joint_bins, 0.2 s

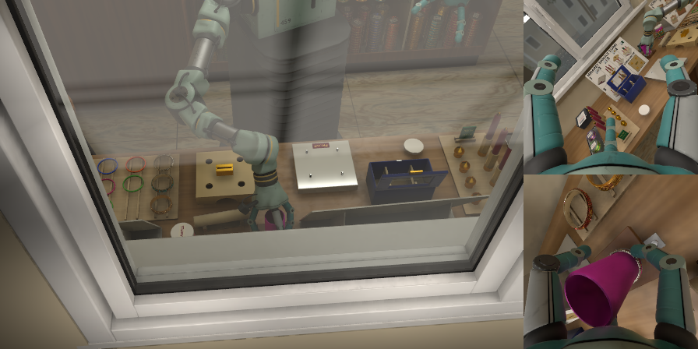R joints 71 43 -66 76 -149 85 13, 698 -355 43, 52 -6 -85, -84 10 -53, 65, tips 0 -40 147, 36 20 147, -35 20 147. L joints 14 70 20 126 131 -54 77, 434 275 350, 60 -79 -7, -79 -59 -15, 142, tips 0 82 147, 71 -41 147, -71 -41 147. Torso joints 253. Base. Camera 1416 -694 1294, -57 24 -78, 41 91 -2

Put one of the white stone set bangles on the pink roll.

128 128 128 128 128 128 128 119 128 122 128 135 132 129 121 133 129 128 128 128 128 128 128 128 255 128 128 128 128 128 128 128 128 128 128 128 128 128
